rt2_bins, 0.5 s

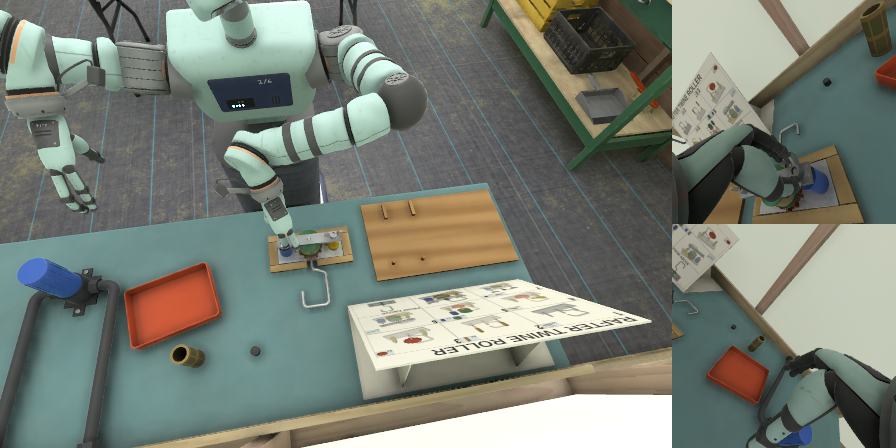R 449 -256 1096, 0 0 -100, 100 0 0, 81, tips 13 -10 103, 18 89 104, 3 90 105. L 504 30 900, 0 1 -100, -90 -44 0, 25, tips 13 -25 104, 18 -55 105, 3 -70 105. Base. Camera 821 86 1545, -46 9 -88, 16 99 2

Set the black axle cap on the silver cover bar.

0 128 128 128 128 128 128 0 128 128 128 128 128 128 128 128 128 128 128 128 128 129 61 223 128 131 128 128 126 129 128 128 128 128 128 128
